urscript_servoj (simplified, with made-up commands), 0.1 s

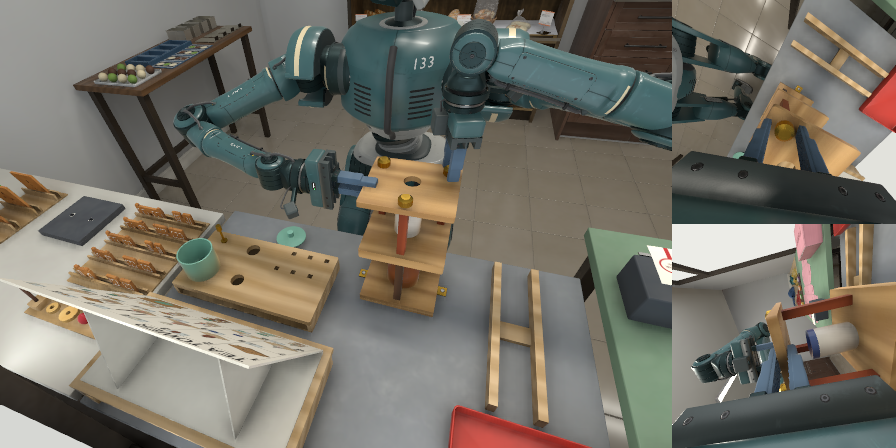R joints 63 54 -79 125 -18 20 -2, 354 13 1018, 1 100 0, 0 0 -100, 12. L joints 99 46 -70 132 -66 105 -163, 289 149 1037, 0 0 -100, 96 28 0, 35. Torso joints 340. Base. Camera 851 144 1418, -66 -28 -69, -32 94 -7
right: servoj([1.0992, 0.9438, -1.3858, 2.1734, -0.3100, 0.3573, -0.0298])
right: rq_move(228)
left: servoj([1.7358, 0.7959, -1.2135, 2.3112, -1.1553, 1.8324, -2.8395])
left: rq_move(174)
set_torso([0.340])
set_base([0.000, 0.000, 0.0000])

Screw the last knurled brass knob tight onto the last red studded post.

right: servoj([1.0992, 0.9448, -1.3848, 2.1745, -0.3088, 0.3563, -0.0290])
right: rq_move(254)
left: servoj([1.7719, 0.7982, -1.2321, 2.3019, -1.1343, 1.8237, -2.8033])
